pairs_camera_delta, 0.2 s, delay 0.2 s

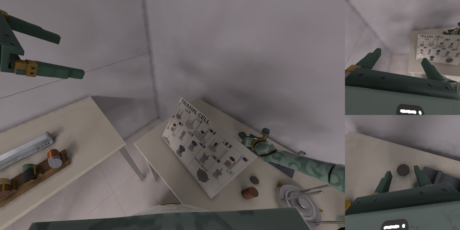R 471 131 740, 12 -22 97, 99 9 -10, 60. L -246 -137 262, 42 -14 90, 62 77 -17, 110. Base. Camera 1511, 0 -68 -73

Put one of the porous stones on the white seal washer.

R: position x=+4 y=-6 z=+22 rotation rx=+0.0 ry=+0.1 rz=+0.0 | L: position x=+0 y=+0 z=+0 | base forward=+0 left=+0 turn_left=+0.0
